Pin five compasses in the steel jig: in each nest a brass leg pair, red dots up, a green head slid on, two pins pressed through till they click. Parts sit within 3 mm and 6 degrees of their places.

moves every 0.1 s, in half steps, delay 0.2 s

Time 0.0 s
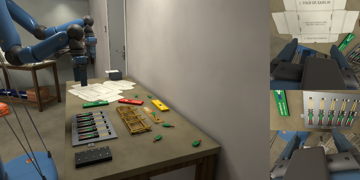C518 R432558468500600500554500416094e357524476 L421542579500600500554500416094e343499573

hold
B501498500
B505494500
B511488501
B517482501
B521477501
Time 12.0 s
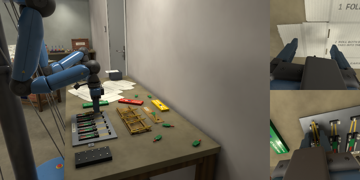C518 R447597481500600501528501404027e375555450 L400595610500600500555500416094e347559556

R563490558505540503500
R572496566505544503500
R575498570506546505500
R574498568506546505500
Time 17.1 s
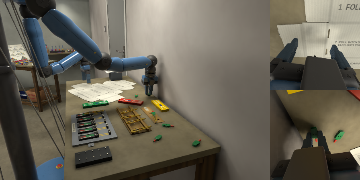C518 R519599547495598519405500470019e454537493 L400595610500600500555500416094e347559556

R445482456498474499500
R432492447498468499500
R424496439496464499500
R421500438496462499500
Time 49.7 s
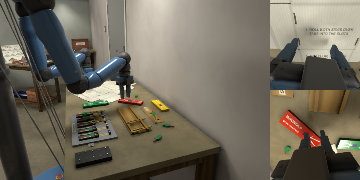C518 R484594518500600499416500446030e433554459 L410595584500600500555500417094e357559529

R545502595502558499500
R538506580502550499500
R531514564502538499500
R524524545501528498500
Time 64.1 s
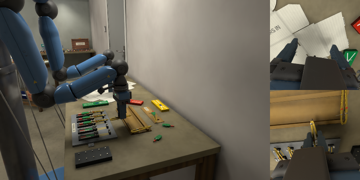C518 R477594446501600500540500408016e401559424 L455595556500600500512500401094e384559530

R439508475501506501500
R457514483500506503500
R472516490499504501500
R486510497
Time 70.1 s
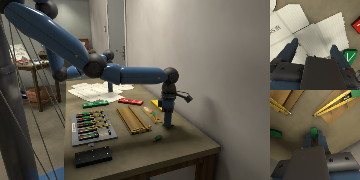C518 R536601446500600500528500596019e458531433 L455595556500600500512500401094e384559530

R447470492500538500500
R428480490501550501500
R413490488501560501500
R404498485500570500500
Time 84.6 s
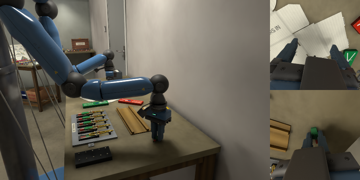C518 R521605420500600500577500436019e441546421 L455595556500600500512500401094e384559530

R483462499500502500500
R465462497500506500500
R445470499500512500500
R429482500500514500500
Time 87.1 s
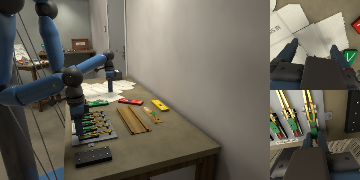C518 R441597419500600501533501405019e363555423 L455595556500600500512500401094e384559530

R500518500
R500514500
R504506502
R511502503
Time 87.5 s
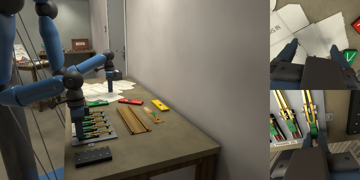C518 R441600419500600501533501405019e362555423 L455595556500600500512500401094e384559530

R520502506
R525502509
R525502509
R524502508
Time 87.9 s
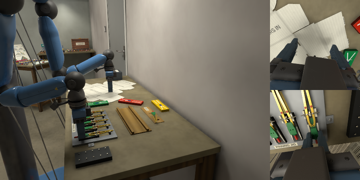C518 R443600420500600500532500405019e364555422 L455595556500600500512500401094e384559530

R518502505
R513502505500500500510
R507502502500500500509
hold
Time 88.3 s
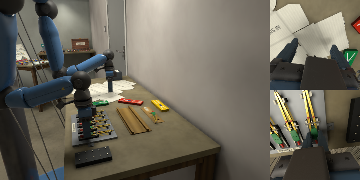C518 R448600421500600500533500405019e370557421 L455595556500600500512500401094e384559530

hold
hold
hold
hold
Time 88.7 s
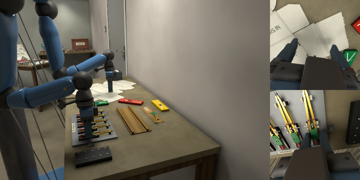C518 R449601422500600500533500405028e370557421 L455595556500600500513500401094e384560530

hold
R500490500
R501482499500502500500
R507476490499512499500
R515476481500526500500
R524482470500542500500
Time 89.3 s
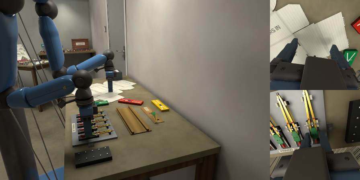C518 R449598421500600500531500405028e371557421 L455595556500600500512500401094e384559530

R531488460500556500484
R539494451500568500500
R542498442499578501500
R545498440499580501500
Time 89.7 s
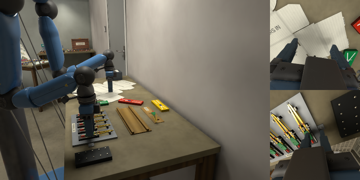C518 R455595414500600500495500400028e380559423 L455595556500600500512500401094e383559530

R545498440500580500500
R545500440500582500500
R543502444499580499500
R537506452499566499500
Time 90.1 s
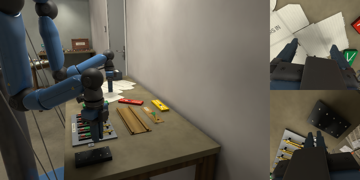C518 R465594400500600501438500422012e393560421 L455595556500600500512500401094e384559530

R529510460500552500500
R520514471500538500500
R513518482499526499500
R506514492499514499500
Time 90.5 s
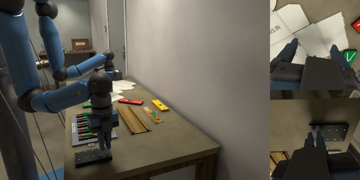C518 R472596390500600501409500459012e401559417 L455595556500600500512500401094e384559530

R501504499
hold
hold
hold
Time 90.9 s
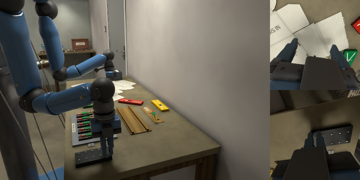C518 R474599388500600500405500468012e401559417 L455595556500600500512500401094e384559530

hold
R500506500
R500510500
R500510500
R500508500
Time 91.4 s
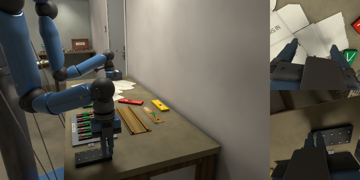C518 R474599388500600500405500468012e401559417 L455595556500600500512500401094e384559530

hold
hold
R500498500500500500488
hold
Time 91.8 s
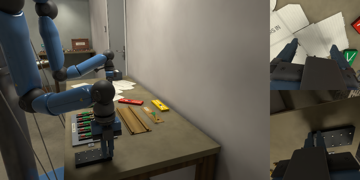C518 R474601388500600500405500468012e401559417 L455595556500600500512500401094e384559530

hold
hold
hold
hold
R500500500500500500506
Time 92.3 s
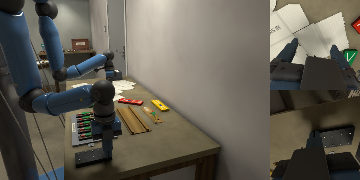C518 R474601388500600500405500468003e401559417 L455595556500600500512500401094e384559530

hold
hold
hold
hold
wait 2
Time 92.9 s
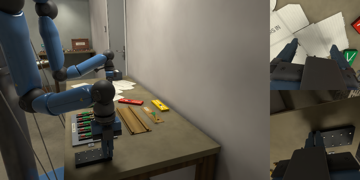C518 R474601388500600500405500468008e401559417 L455595556500600500512500401094e384559530

R499500499500498500500
R499500499500496500492
hold
hold
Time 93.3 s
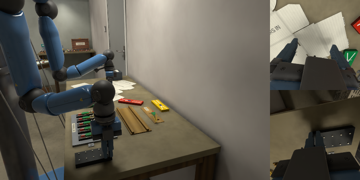C518 R474601388500600500406500467008e401559417 L455595556500600500512500401094e384559530

hold
hold
hold
hold
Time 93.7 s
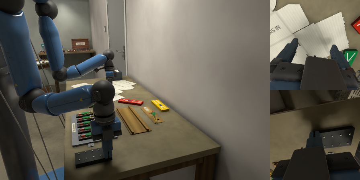C518 R474601388500600500406500466003e401559417 L455595556500600500512500401094e384559530

hold
R500488500
R498478504
R491476514
R483478523
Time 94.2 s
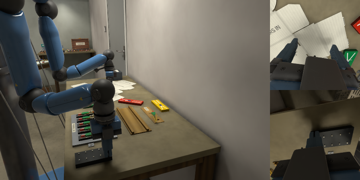C518 R473598389500600500406500466003e401559417 L455595556500600500512500401094e384559530

R472482537
R463488548500502500500
R455494560
R449498569
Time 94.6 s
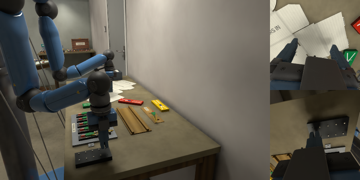C518 R469595395501600500406500466003e397559419 L455595556500600500512500401094e384559530

R446500571501500501500
R449500569
R457502559
R464504547
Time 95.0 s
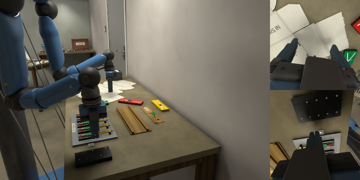C518 R456594412500600500406500467003e381559423 L455595556500600500512500401094e384559530

R475506532
R484506521
R492504512
hold
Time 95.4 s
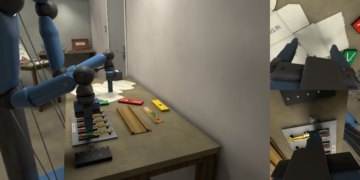C518 R450595419500600500406500467003e374558422 L455595556500600500512500401094e384559530

R500500500500502500500
hold
hold
R500504500
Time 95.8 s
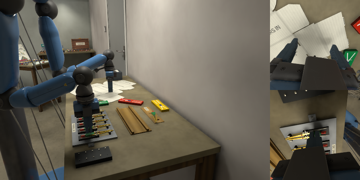C518 R450596420500600500405500468003e373558421 L455595556500600500512500401094e384559530

R500506500
R500510500
R500510500
R500506500
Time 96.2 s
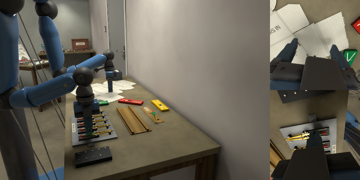C518 R450597420500600500405500468003e372558421 L455595556500600500512500401094e384559530

hold
hold
R500506500
R500512500
R500514500
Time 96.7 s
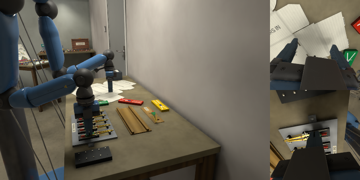C518 R450598420500600500405500468003e372558421 L455595556500600500512500401094e384559530

R500514500
R500510500
hold
hold
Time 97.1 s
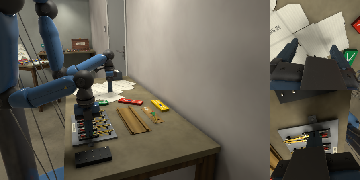C518 R450599420500600500405500468003e372557421 L455595556500600500512500401094e384559530

R500504500
R500500500499500501510
R500498500500500500508
hold
R500500500500500500500
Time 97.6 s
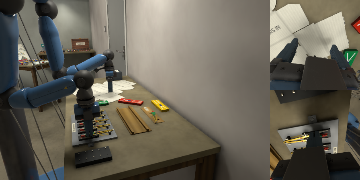C518 R450599420500600500405500468003e372558421 L455595556500600500512500401094e383560530

hold
hold
hold
hold
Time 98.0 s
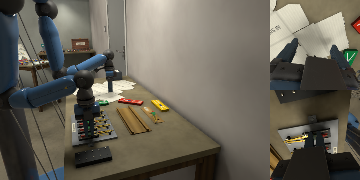C518 R450599420500600500405500468011e372558421 L455595556500600500513500401094e384560530

R505486487
R512474472
R523478460
R529486449
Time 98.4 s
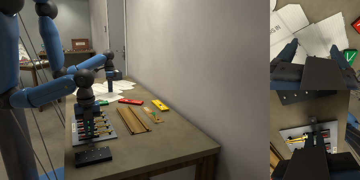C518 R451596417500600500405500468011e374558422 L455595556500600500512500401094e384559530

R534492436
R537496428
R540500425
R540502425
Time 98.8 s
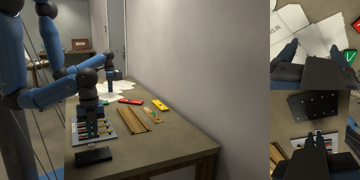C518 R459594404500600500405500468011e385559423 L455595556500600500512500401094e384559530

R532504435
R525510450
R520516465
R512520478
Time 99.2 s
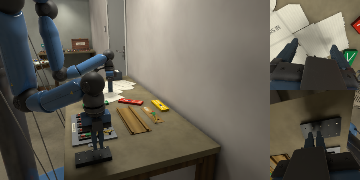C518 R466595391500600500405500468011e394560420 L455595556500600500512500401094e383559530

R506512489
hold
hold
hold
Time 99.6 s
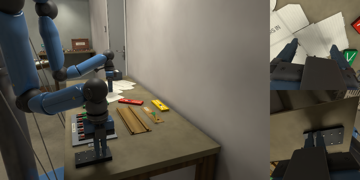C518 R468599386500600500405500468011e398559418 L455595556500600500512500401094e384559530

hold
R500506500
R500512500
R500512500
R500506500
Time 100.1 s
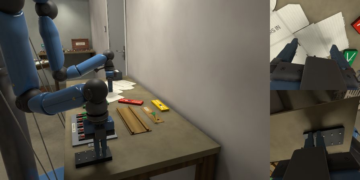C518 R468600386500600500405500468011e397559419 L455595556500600500512500401094e384559530

hold
hold
R500500500500500500489
hold
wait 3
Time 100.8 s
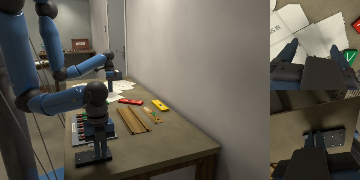C518 R468601386500600500405500468011e397559419 L455595556500600500512500401094e384559530

hold
hold
hold
R500488500
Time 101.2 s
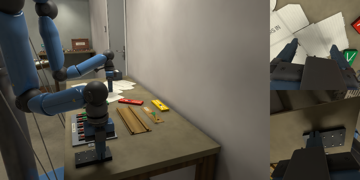C518 R468601386500600500405500468003e397559419 L455595556500600500512500401094e384559530

R497478503
R492476512
R486478524
R480482537
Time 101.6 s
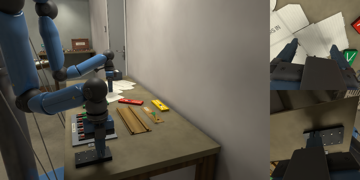C518 R467597388500600500405500468003e397559419 L455595556500600500512500401094e384559530

R473488550
R466494561
R463498569
R462500573
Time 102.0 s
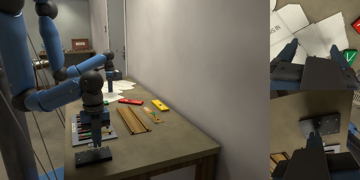C518 R463594396500600499405500468003e392560421 L455595556500600500512500401094e384559530

R462500571
R468502560
R474504548
R480506535
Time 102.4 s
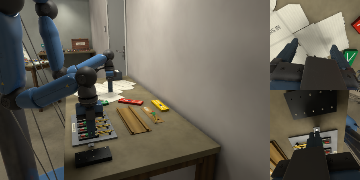C518 R454594413500600499405500468003e378559423 L455595556500600500512500401094e384559530

R488506522
R494504511
hold
hold
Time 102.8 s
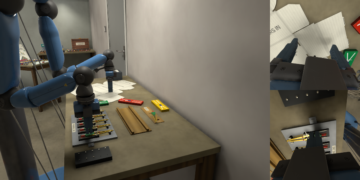C518 R450596419500600500405500468003e374558422 L455595556500600500512500401094e384559530

R503504500502500496500
R503508500
R500510500
R500510500
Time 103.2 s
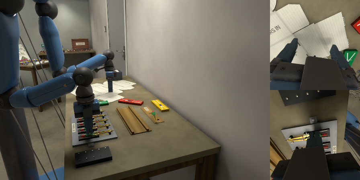C518 R451597419501600501405502468003e373558422 L455595556500600500512500401094e384559530

R500506500
hold
hold
R497506500
R497512500
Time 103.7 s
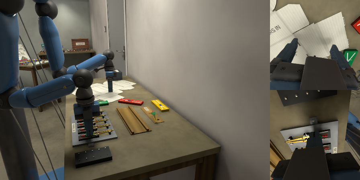C518 R451598419502600501405502468003e372558422 L455595556500600500512500401094e384559530

R499514499
R500514500
hold
hold
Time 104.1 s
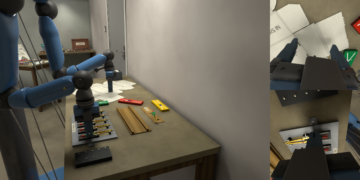C518 R451599419502600501405502468003e372557422 L455595556500600500513500401094e384559530

hold
R500504500
R500500500500500500510
R500498500501500499508
hold
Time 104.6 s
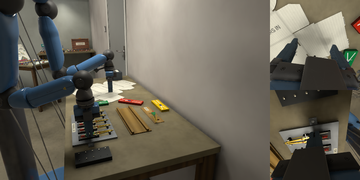C518 R451599419501600501405502468003e372557422 L455595556500600500512500401094e383560530

hold
hold
hold
hold
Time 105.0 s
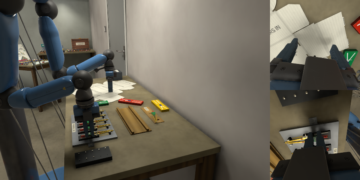C518 R451599419502600501405502468011e371557422 L455595556500600500513500401094e384560530

hold
R505488482
R510476464499500501500
R518478446
R525486430
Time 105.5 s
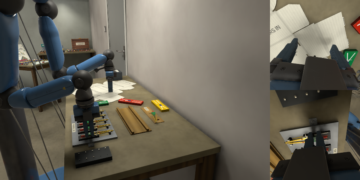C518 R452597416502600501405502468011e374558423 L455595556500600500512500401094e384559530

R529492413
R532498405499500501500
R529504413
R523510430499500501500
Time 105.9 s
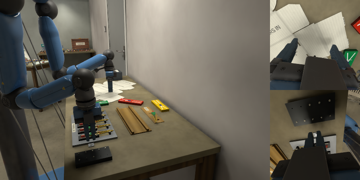C518 R457594399501600501405502468011e386559423 L455595556500600500512500401094e384559530

R516518450
R511520468
R505512485499500501500
hold
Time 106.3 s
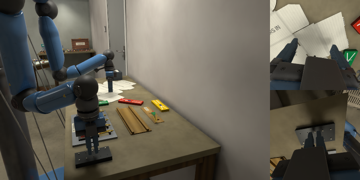C518 R462598385500600501405501468011e393560420 L455595555500600500512500401094e384559530

hold
hold
hold
R500506500
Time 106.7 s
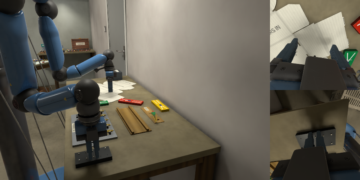C518 R462598384500600500405500468011e394560420 L455595556500600500512500401094e384559530

R500512500
R500510500
R500506500
R500504500
